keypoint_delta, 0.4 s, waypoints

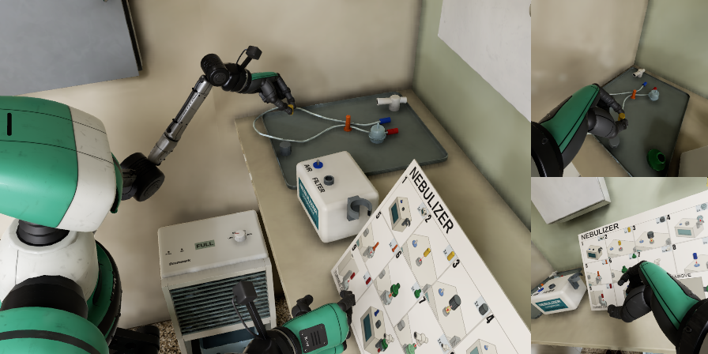R 52 724 557, 14 52 84, 98 -20 -4, 28, tips 15 17 125, 15 76 125, 6 44 74, -10 40 66, -21 39 60. L 12 727 1150, 61 76 -25, -37 -1 -93, 1, tips 16 -35 124, 16 -58 126, 6 -45 63, -10 -43 56, -22 -42 51. Base. Camera 867, -4 64 77, 100 7 0

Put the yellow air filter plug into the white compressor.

R500500500496501500504499500t500500500i500500500m500500500r500500500l501500500 L549454378473500465478500451t502486495i503514494m500500500r500501500l501500500 B500500500
